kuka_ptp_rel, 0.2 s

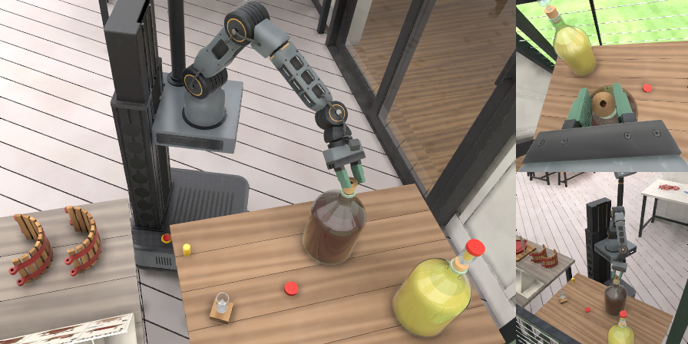R joints 33 22 99 -75 22 -91, 522 -386 1054, 42 -71 -56, -86 -50 -1, 35. Torso joints 463. Base. Camera 231 -1204 2057, 2 63 -78, 99 7 9

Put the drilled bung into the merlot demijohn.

PTP_REL {A1 -0.03, A2 0.86, A3 0.50, A4 -3.31, A5 -0.28, A6 3.57}
GRIP(0.0)
